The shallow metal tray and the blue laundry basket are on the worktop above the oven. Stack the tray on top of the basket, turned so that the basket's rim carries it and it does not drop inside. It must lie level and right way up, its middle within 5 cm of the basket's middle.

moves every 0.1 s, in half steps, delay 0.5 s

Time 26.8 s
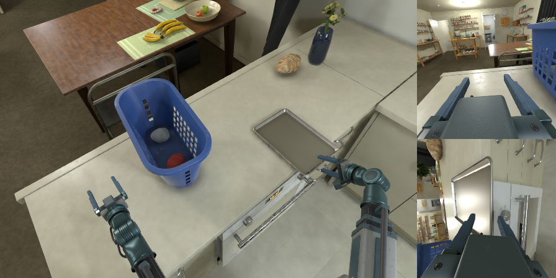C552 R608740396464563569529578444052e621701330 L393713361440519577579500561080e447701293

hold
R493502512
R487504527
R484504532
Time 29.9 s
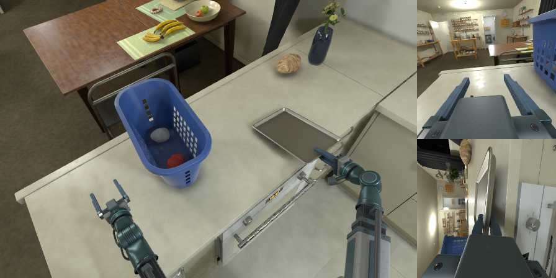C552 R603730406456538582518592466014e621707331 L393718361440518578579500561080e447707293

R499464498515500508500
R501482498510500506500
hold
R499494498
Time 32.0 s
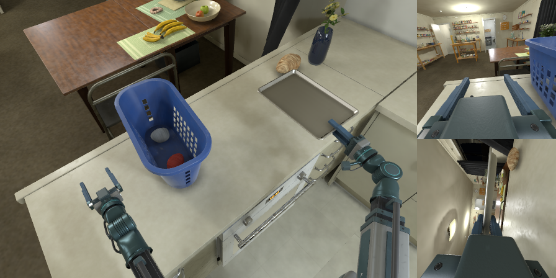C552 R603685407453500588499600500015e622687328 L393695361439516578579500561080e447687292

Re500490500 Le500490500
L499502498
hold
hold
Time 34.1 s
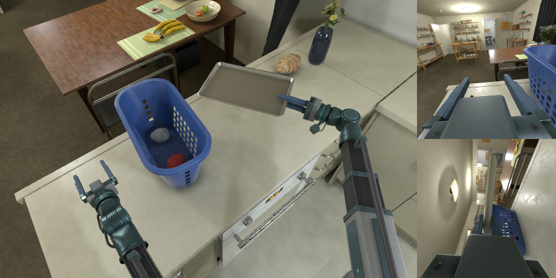C552 R555674429412500547501600500015e607674374 L393684361439517578579500561080e447674293

R395492503501466504500
R398492498501468504500
R397492496501468504500
R396492494501468504500
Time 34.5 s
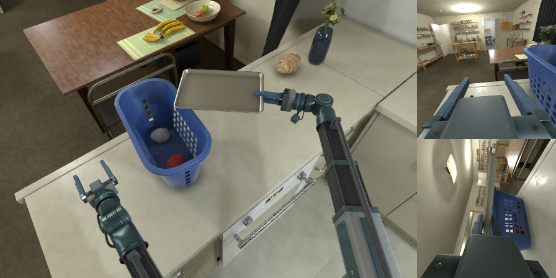C552 R532674433403500523501600501015e593674393 L393684361439517578579500561080e447674293

R400492491499468504500
R411492488499472502500
R424492488501476502500
R445492489501482502500
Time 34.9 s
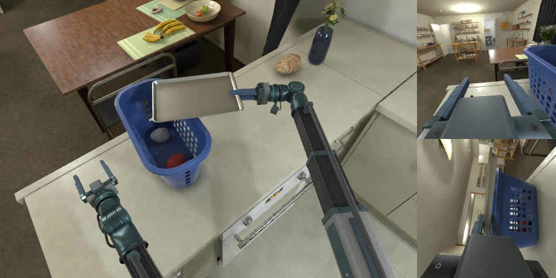C552 R510674434400500496500600501015e575674411 L393684361439517578579500561080e447674293

R462492492499488504500
R480492495499494504500
R495492497497498505500
R501494498495500505500
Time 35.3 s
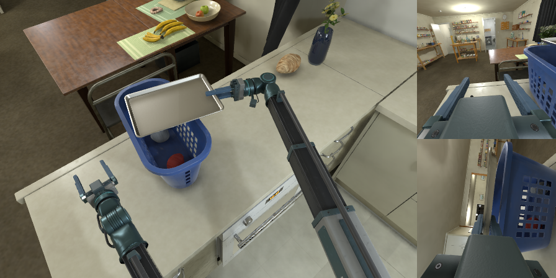C552 R488674433404500472500600501015e554674425 L393684361439517578579500561080e447674293

hold
R501494498
hold
R501504498496500507500e500512500 L501512498e500512500
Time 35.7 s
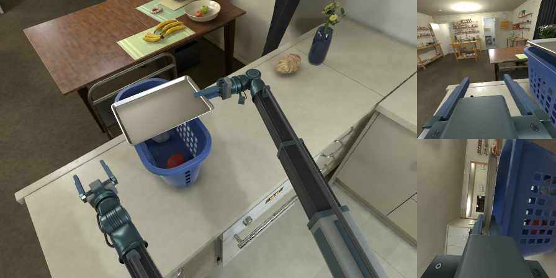C552 R479674431407501462500600502015e544673430 L393684361440518578579500561080e447673293

R501520498e500528500 L501528498e500528500
R501536498e500540500 L502542499e500540500
R501536498e500540500 L502544499e498540501
R501528498e501532502 L501536498e498532501
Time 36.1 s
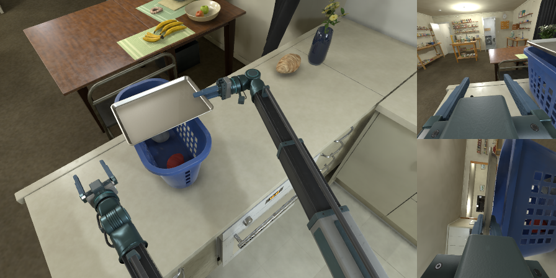C552 R479674431407501462501600501015e544673430 L393684361440518578579500561080e447673293

R501512498
L499504498
hold
L501502498
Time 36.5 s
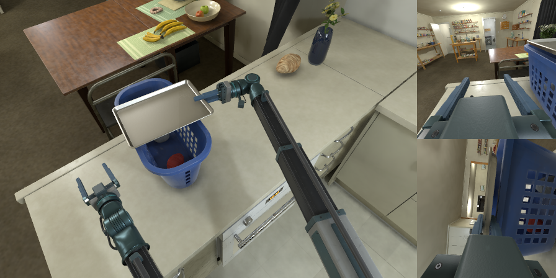C552 R479679431407500462500600500015e544679430 L393689361439517578579500561080e447679293

hold
R501496498499500502531
hold
hold
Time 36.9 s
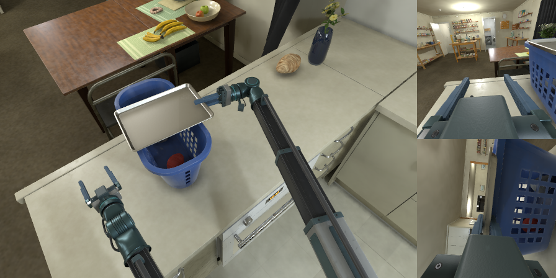C552 R479683431407500462500600500015e544683430 L393694362440517578579500561080e447683293

hold
hold
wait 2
R500500500500500500500
R502502499
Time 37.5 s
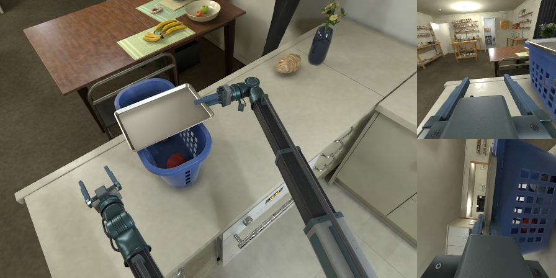C552 R479683431407500462500600500021e544683430 L393694361440517578579500561080e447683293

R516502504
R537504513
R558504523
R575502529
R584502532
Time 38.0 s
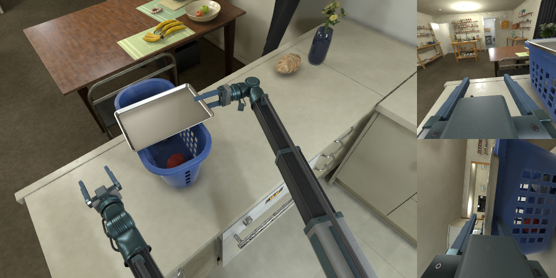C552 R479683431407499462499600500046e544683430 L393694361440517578579500561080e447683293

R584502532
R570502526
R553502518
R527502509
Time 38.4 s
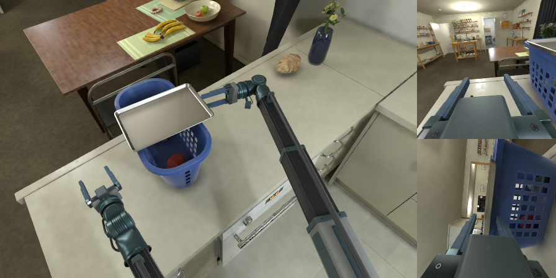C552 R488683435407500462500600500046e550683433 L393694361440517578579500561080e447683293

R511502503 L499502498
hold
hold
hold
